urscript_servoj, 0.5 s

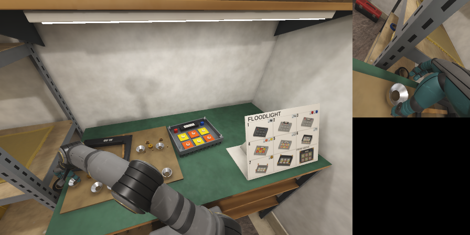R joints -56 44 -14 67 29 36 -30, 445 470 56, 0 0 -100, 50 87 0, 66, tips 12 -1 105, 18 79 105, 3 78 105. Torso joints 494. Base. Camera 21 133 619, 75 -25 -62, -31 -95 0
servoj([-0.9730, 0.7671, -0.2463, 1.1776, 0.5072, 0.6233, -0.5227])
rq_move(45)
set_thumb([0.012, -0.001, 0.105])
set_index([0.018, 0.079, 0.105])
set_middle([0.003, 0.078, 0.105])
set_torso([0.494])
set_base([0.000, 0.000, 0.0000])

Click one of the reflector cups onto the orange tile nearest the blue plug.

servoj([-0.9549, 0.7844, -0.2142, 1.2282, 0.5253, 0.5552, -0.5618])
rq_move(88)
set_thumb([0.013, 0.005, 0.105])
set_index([0.018, 0.071, 0.105])
set_middle([0.003, 0.069, 0.105])
